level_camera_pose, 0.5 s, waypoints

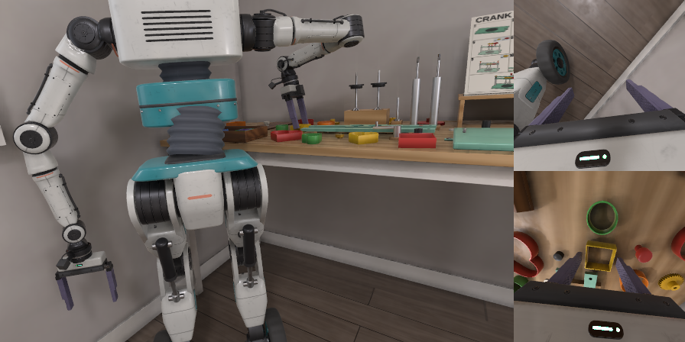R 179 139 1228, 19 97 -13, 56 0 83, 83. L -597 628 807, 0 100 0, -98 0 -20, 128. Base. Camera 988, -2 26 97, 100 7 0
R545535557519597487556500583083 L351657452500600500402500480128 B500500500

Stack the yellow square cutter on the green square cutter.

R545535557519597488556499583060
